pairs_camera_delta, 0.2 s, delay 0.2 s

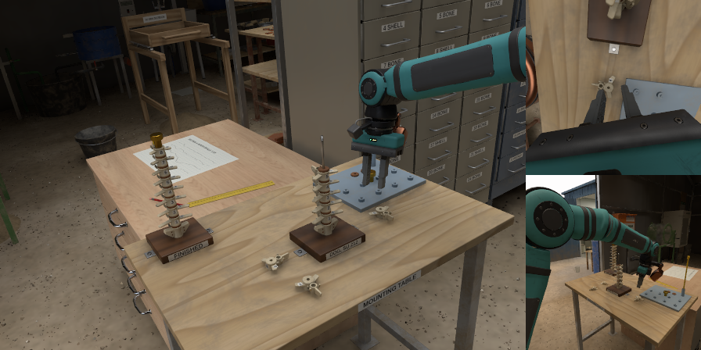R 267 16 1085, -1 95 30, -78 -20 59, 29. Camera 605, -10 -90 -43

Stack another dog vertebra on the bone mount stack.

position x=+39 y=+40 z=+31 rotation rx=+2.9 ry=+2.9 rz=-1.0
